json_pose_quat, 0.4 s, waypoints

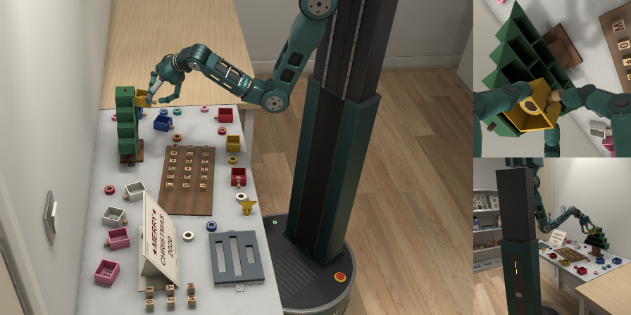R 389 -366 235, 39 -30 -87, 19 95 -24, 44, tips 0 -34 152, 18 10 148, -31 18 152. Base. Camera 1169 900 1228, -51 -56 -64, -76 65 4
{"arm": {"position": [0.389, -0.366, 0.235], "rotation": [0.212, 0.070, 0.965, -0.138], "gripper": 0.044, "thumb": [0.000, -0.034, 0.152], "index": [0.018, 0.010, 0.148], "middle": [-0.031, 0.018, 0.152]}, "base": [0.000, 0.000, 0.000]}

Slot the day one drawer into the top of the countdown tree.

{"arm": {"position": [0.400, -0.382, 0.245], "rotation": [0.162, 0.027, 0.982, -0.093], "gripper": 0.029, "thumb": [0.000, -0.023, 0.149], "index": [0.017, 0.011, 0.148], "middle": [-0.016, 0.010, 0.148]}}
